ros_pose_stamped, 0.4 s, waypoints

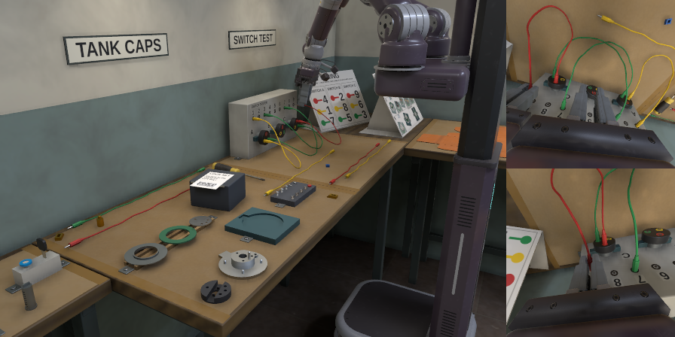R 542 -208 158, 18 0 -98, 0 100 0, 10. L 470 -81 197, 17 3 -99, -15 99 0, 18. Base. Camera -229 1371 468, 51 -79 -32, -84 -54 -2
right_pose: {position: {x: 0.5419, y: -0.2076, z: 0.1575}, orientation: {x: -0.002, y: 0.996, z: 0.001, w: 0.089}}
right_gripper: {position: 0.0095}
left_pose: {position: {x: 0.4699, y: -0.0813, z: 0.1967}, orientation: {x: -0.076, y: 0.993, z: 0.007, w: 0.086}}
left_gripper: {position: 0.0175}
base: {forward: 0.0000, left: 0.0000, turn_left: 0.000}

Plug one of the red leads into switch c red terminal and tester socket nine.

right_pose: {position: {x: 0.5570, y: -0.2070, z: 0.1581}, orientation: {x: -0.002, y: 0.996, z: 0.001, w: 0.089}}
right_gripper: {position: 0.0000}
left_pose: {position: {x: 0.4698, y: -0.0812, z: 0.1967}, orientation: {x: -0.076, y: 0.993, z: 0.006, w: 0.087}}
base: {forward: 0.0001, left: 0.0000, turn_left: 0.000}
